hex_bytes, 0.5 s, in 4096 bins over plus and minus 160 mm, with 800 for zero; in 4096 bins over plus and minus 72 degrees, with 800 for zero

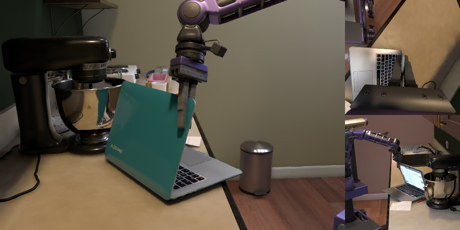R 23 213 719, -11 91 -40, -77 -33 -55, 6. Camera 388, 0 26 97, 100 1 0

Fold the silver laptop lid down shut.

76EAE68E07BB7A78F4FFF
